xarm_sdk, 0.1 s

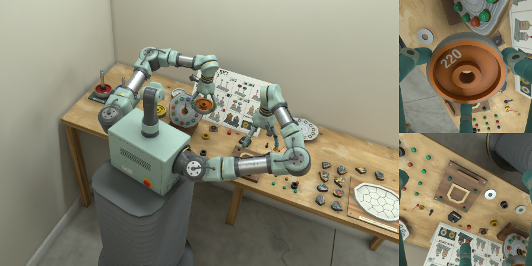R 355 -327 313, 0 0 -100, -17 99 0, 142, tips 0 -82 147, 71 41 147, -71 41 147. L 482 20 231, 0 0 -100, 91 42 0, 93, tips 0 56 147, 47 -25 147, -47 -26 147. Base. Camera -772 -624 1409, 64 33 -70, 54 -84 10
right.set_servo_cartesian([354.8, -327.1, 312.5, -179.9, 0.1, -170.3])
right.set_gripper_position(850)
right.move_thumb(0.0, -81.9, 146.7)
right.move_index(70.8, 40.8, 146.7)
right.move_middle(-70.7, 40.8, 146.7)
left.set_servo_cartesian([481.5, 20.3, 230.5, -179.9, 0.2, 114.8])
left.set_gripper_position(556)
left.move_thumb(0.0, 56.2, 147.1)
left.move_index(47.1, -25.3, 146.6)
left.move_middle(-47.3, -25.8, 146.7)
base.move(0.0, 0.0, 0.0)

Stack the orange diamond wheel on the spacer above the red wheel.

right.set_servo_cartesian([354.8, -327.2, 312.3, -179.9, 0.1, -170.3])
right.move_thumb(0.0, -81.8, 146.7)
right.move_index(70.7, 40.8, 146.8)
left.set_servo_cartesian([475.7, 87.3, 254.7, -179.9, 0.1, 124.3])
left.set_gripper_position(467)
left.move_thumb(0.0, 41.5, 146.3)
left.move_index(23.5, -13.4, 143.5)
left.move_middle(-23.5, -15.5, 142.7)
